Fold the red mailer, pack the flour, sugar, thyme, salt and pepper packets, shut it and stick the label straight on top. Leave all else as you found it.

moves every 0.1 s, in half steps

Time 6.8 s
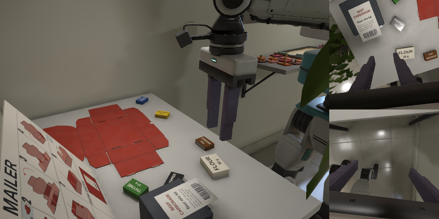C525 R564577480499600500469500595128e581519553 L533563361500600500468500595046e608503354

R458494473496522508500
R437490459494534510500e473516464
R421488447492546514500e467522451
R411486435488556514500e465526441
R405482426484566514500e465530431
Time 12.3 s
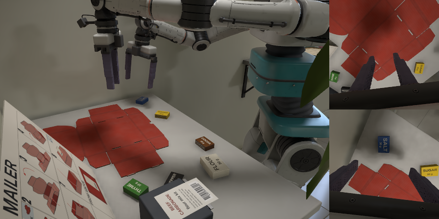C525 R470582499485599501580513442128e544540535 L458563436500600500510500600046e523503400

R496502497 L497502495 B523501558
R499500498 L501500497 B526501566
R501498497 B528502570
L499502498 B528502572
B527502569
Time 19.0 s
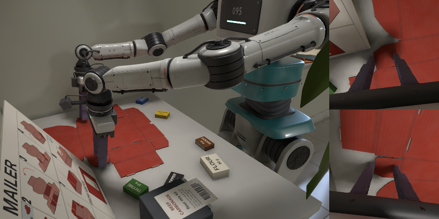C525 R417607465491597479548486414047e492540507 L452608395485598508455485588047e533527367

R512474474 L488472528
R515470466490498494500 L485466536510502504500
R519468458488498492500 L481464546512502506500
R525472448486498492500 L477468554514502508500
R529480442486496492500 L473474562516502508500
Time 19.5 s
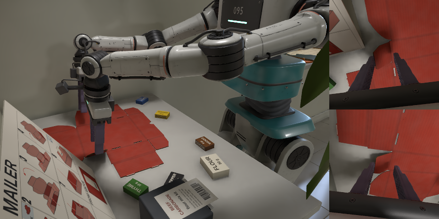C525 R419596460492597475548482414047e492538508 L450597400482598512456481588047e532523367

R531490436484496490500 L469484568516502508500
R533502435484496488500 L469498570516502508500
R529518442484496490500 L471516562516502508500
R525532450486498490500 L477532552516502506500
R521544458488498490500 L481544544514500504500
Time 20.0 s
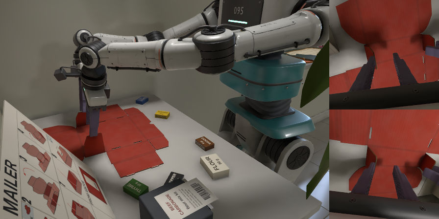C525 R427591445499593464550470419044e492539505 L442591415475594524460468586045e529522375

R517552464490498492500 L485552536512500502500
R512554476490498494500 L484554526510500502500
R514528474488498496500 L486528526510502506500
R512528482 L492528518
R506532490 L494532510
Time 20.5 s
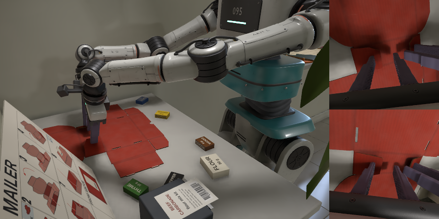C525 R430603439503591458549462422046e494544502 L439603422474592530461461584046e529528382

R502524496 L496524504
R500514500 L500512500
L500506500
R498502502 L500502498
R496486506502500500500e500500498 L502486494498500498500
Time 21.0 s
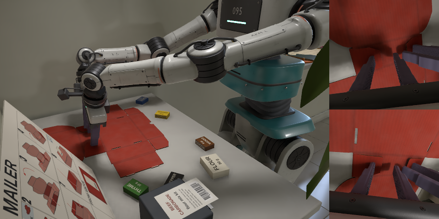C525 R430604439503591458549462421045e495544502 L439605422474592530461461584046e529529385

R492466514506502504500 L506466488494498496500
R486452526512502508500 L514452472486498494500
R479452540518504510500 L521450458482498490500
R471462550522504510500 L527462448480498488500
R473470554522504510500 L529472448478498488500
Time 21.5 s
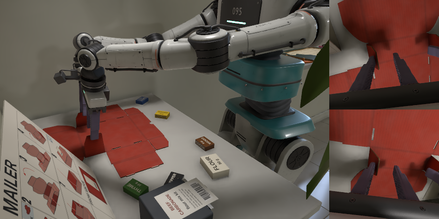C525 R425594449495596472549478416046e493541504 L444594412481597516457477587046e528522378

R483468556518504510500 L535470453482498490500
R495462554512502508500 L543462465486498492500
R511470560508502504500 L558468473490498494500
R523482566506502502500 L568482481494500494500
R527492566e517526558 L570492487
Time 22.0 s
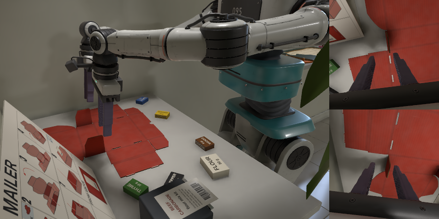C525 R427586465489598482548489413046e493541516 L459586404486599505455489589046e532516364

R527496558502500500500 L564498491
R521500540 L546500493500500498500
R512500522502500500500 L526500498
R506502510
L502502500
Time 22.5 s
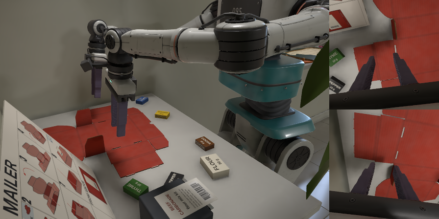C525 R431586473488598483548491413046e496545525 L467586402486599505455490589046e537515355

hold
hold
hold
Re502508488
Re506516480
Re506516478 L500500500
